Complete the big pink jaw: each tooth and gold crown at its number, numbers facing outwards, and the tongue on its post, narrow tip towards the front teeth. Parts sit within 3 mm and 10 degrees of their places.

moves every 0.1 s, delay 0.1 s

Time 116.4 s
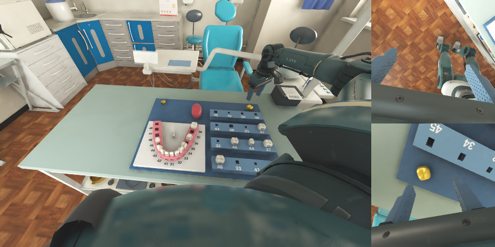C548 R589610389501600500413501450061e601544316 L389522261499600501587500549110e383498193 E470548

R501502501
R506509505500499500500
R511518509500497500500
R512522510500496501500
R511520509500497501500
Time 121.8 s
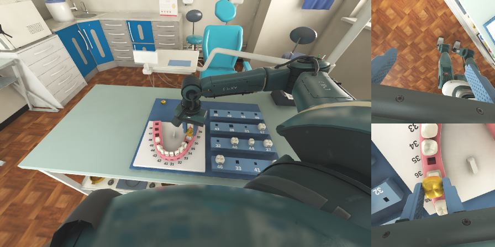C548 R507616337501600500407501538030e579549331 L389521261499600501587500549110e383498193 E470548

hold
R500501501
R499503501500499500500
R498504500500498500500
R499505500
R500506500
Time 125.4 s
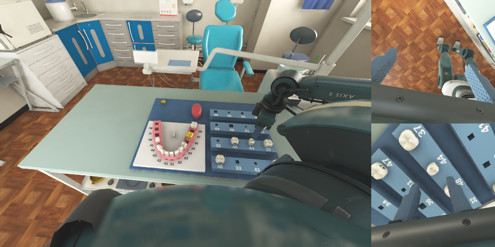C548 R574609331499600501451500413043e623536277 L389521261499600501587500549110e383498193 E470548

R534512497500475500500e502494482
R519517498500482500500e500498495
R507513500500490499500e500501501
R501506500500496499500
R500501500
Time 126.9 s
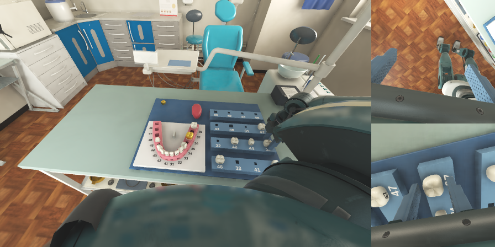C548 R589626329500600501488500401043e624535273 L389521261499600501587500549110e383498193 E470548

hold
R499500500499500501476
hold
R500500500500500500500
hold
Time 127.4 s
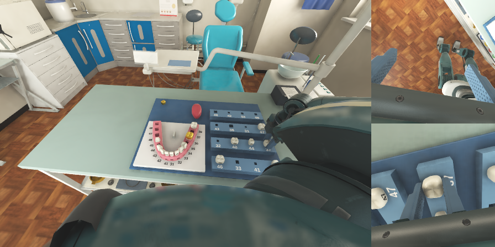C548 R589627329499600500488499401029e623535274 L389522261499600501587500549110e383498193 E470548

hold
hold
R500490501
R500478501500499500500
R497467501500495500500e502501486
R491461501500491500500
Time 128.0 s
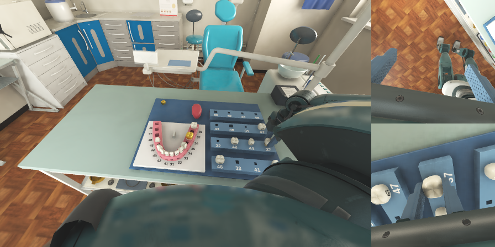C548 R589622329499600500489500401029e624534272 L389522261499600501587500549110e383498192 E470548

R480465503500487500500
R471475506500484500500
R463486508500482500500
R458495508500481500500
R457499508500481500500
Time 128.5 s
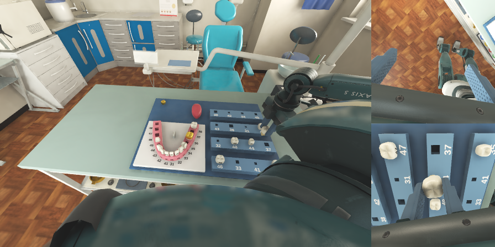C548 R577607331499600500514500401029e623535275 L389521261499600501587500549110e383498193 E470548

R458500508500482500500
R458500508500482500500
R457500508500481500500
R458500507500482500500
R458500507500482500500
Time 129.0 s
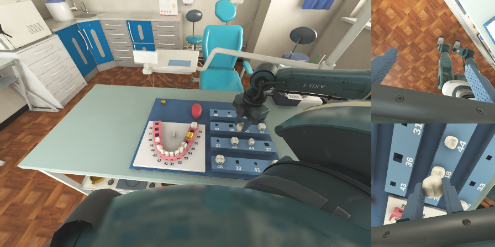C548 R554606336500600500548500412029e616539296 L389521261499600501587500549110e383498193 E470548

R458499508500482501500
R458499508500482501500e471506535
R458500508500481500500e468503534
R457500508500481500500e465505532
R458500507500482500500e465507528
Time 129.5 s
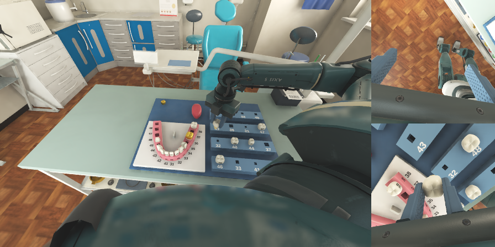C548 R531606341500600500575500434029e601543316 L389521261499600501587500549110e383498193 E470548

R460501507501482500500e464504525
R463508507501482500500e466505521
R469516506500484500500
R482521503500491500500
R494520501500497501500
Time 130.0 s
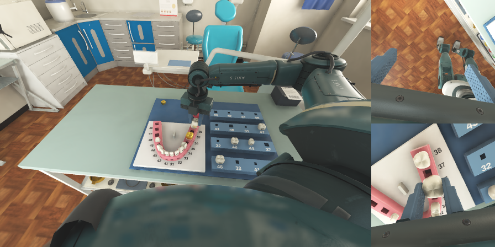C548 R511610345501600500593499463029e583547329 L389522261499600501587500549110e383498193 E470548

R500512500
hold
R500500500
hold
hold
R500502500500500499500
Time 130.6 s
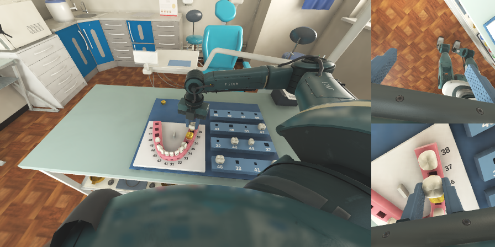C548 R509615345500600500594500465029e581549330 L389522261499600501587500549110e383498193 E470548

R499504500
R499506500
R499506499
R500506499
R500506500
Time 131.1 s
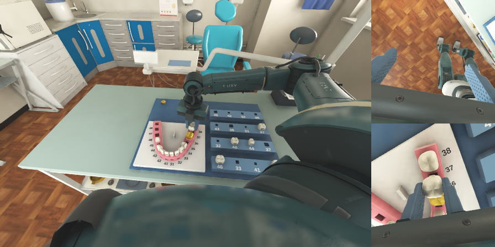C548 R509618345501600500594499465029e580550330 L389522261499600501587500549110e383498193 E470548

R500505500
R500505500
R500506500
R500506500
R500505500
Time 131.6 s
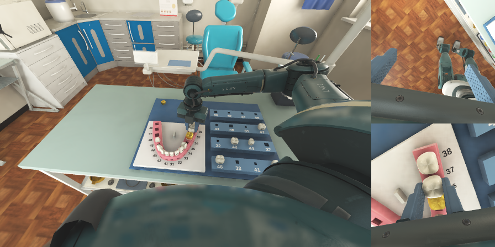C548 R509621345501600500594499465029e580551330 L389522261499600501587500549110e383498193 E470548

R500505500
R500505500
hold
hold
R500500500500500500510
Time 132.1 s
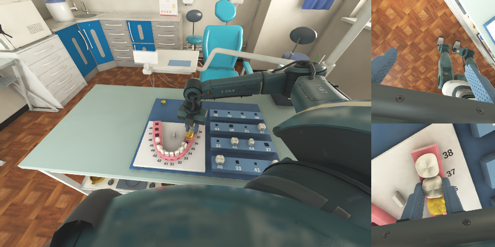C548 R509623345501600500594499465029e580552330 L389522261499600501587500549110e383498193 E470548

R500500500500501500509
hold
R500500500500500500500
R500499500
R500491500
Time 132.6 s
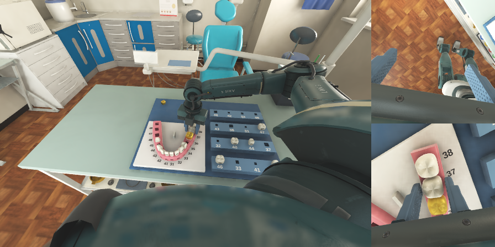C548 R509623345501600500593499464038e580552330 L389522261499600501587500549110e383498193 E470548

R501480500
R508471497500504500500
R517468492500509500500
R528477486500514500500
R537491482500518500500
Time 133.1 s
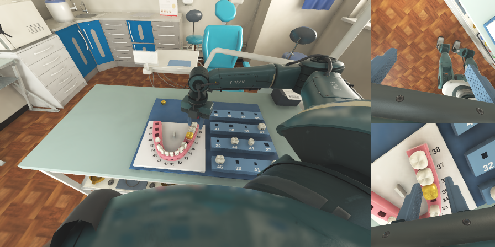C548 R514611343501600500590500456038e585548328 L389522261499600501587500549110e383498193 E470548

R542499479500519500500
R543500479500519500500
R542500479499519500500
R542501479499519500500
R543500479500520500500
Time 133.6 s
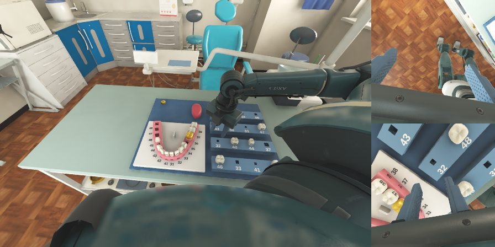C548 R536610331500600500569500427038e605544312 L389522261499600501587500549110e383498193 E470548

R543500479500520500500
R544500480500519500500
R545500482499519499500e524487447
R545500485499520499500e518489447
R545500486500519500500e513487445
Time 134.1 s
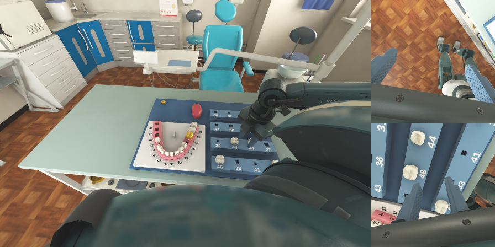C548 R560610320500600500537500407038e621536285 L389522261499600501587500549110e383498193 E470548

R545501484500519500500e508486445
R544500481500519500500e503487445
R539503477500519500500e498488450
R533508474500518500500e496490453
R521513480500515500500
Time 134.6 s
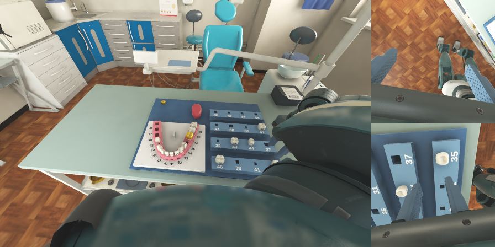C548 R582611309499600500502500400038e624529255 L389522261499600501587500549110e383498193 E470548

R510516489500511499500
R503512496
R500505500500501500500
hold
hold
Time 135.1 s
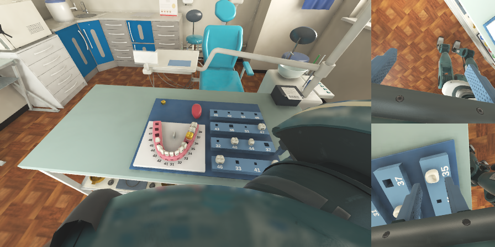C548 R586617305499600500488500401038e623528248 L389522261499600501587500549110e383498192 E470548

R500505500
R500512501499500500500
R501518501
R501521501e502509512
R500518500
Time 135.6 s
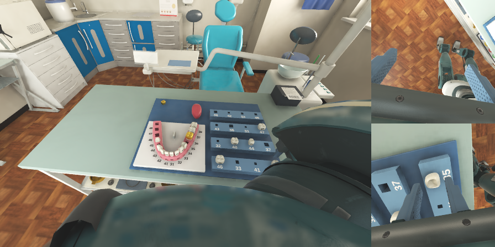C548 R586622305499600499488499401038e624529252 L389522261499600501587500549110e383498192 E470548

R500513500
hold
hold
R500500500
R500500500500500500477
hold
